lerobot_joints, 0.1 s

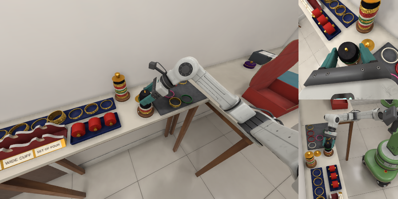R joints 81 50 -72 109 -104 77 -29, 804 -81 1008, 51 49 -71, 69 -72 0, 67. Torso joints 449. Base. Camera 504 143 1372, 53 -45 -72, -64 -77 0
{"j1.pos": 81.4, "j2.pos": 50.1, "j3.pos": -71.8, "j4.pos": 109.2, "j5.pos": -103.6, "j6.pos": 76.6, "j7.pos": -28.6, "grip.pos": 72, "t1.pos": 449.0, "forward.pos": 0.0, "left.pos": 0.0, "turn_left.pos": 0.0}

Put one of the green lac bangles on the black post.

{"j1.pos": 83.3, "j2.pos": 47.1, "j3.pos": -74.8, "j4.pos": 107.7, "j5.pos": -105.6, "j6.pos": 74.9, "j7.pos": -32.0, "grip.pos": 67, "t1.pos": 449.2, "forward.pos": 0.0, "left.pos": 0.2, "turn_left.pos": 0.0}
